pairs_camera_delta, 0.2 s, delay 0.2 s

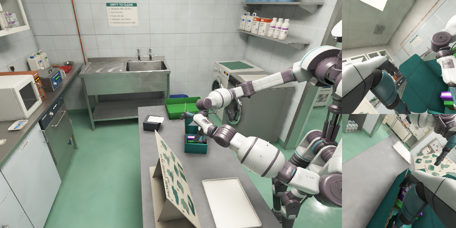R 192 181 1341, -25 85 46, 0 48 -88, 99, tips 22 -3 153, 29 116 155, 6 116 154. L 108 81 1112, -50 39 77, 43 89 -17, 119, tips 21 13 152, 30 -129 154, 5 -129 154. Base. Camera 843, 1 -87 -50

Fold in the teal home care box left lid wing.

R: position x=+0 y=+16 z=+10 rotation rx=+0.7 ry=+0.2 rz=+0.0 grip=-2 thumb thumb_x=+0 thumb_y=+3 thumb_z=+0 index index_x=+1 index_y=+1 index_z=+0 middle middle_x=+0 middle_y=+1 middle_z=+0 | L: position x=+0 y=+3 z=+2 rotation rx=+0.0 ry=-0.1 rz=+0.2 thumb thumb_x=+0 thumb_y=+0 thumb_z=+0 index index_x=+0 index_y=+0 index_z=+0 middle middle_x=+0 middle_y=+1 middle_z=+0 | base forward=+0 left=+0 turn_left=+0.0
